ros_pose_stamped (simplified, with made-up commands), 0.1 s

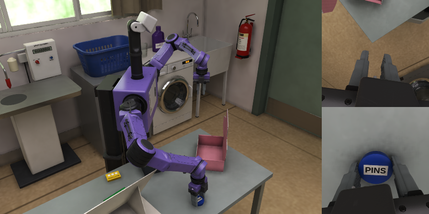R 404 -353 815, 6 -4 -100, -52 -85 0, 55. L 388 200 1134, 2 0 -100, -100 0 -2, 24. Base. Camera 400 -1347 1889, -15 86 -49, 99 15 -3
right_pose: {position: {x: 0.4045, y: -0.3526, z: 0.8152}, orientation: {x: 0.962, y: -0.270, z: 0.033, w: 0.010}}
right_gripper: {position: 0.0546}
left_pose: {position: {x: 0.3878, y: 0.1998, z: 1.1336}, orientation: {x: -0.707, y: 0.707, z: -0.006, w: 0.005}}
left_gripper: {position: 0.0241}
base: {forward: 0.0000, left: 0.0000, turn_left: 0.000}

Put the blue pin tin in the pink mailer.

right_pose: {position: {x: 0.4047, y: -0.3506, z: 0.8371}, orientation: {x: 0.962, y: -0.270, z: 0.034, w: 0.009}}
right_gripper: {position: 0.0523}
left_pose: {position: {x: 0.3876, y: 0.1996, z: 1.1337}, orientation: {x: -0.707, y: 0.707, z: -0.006, w: 0.005}}
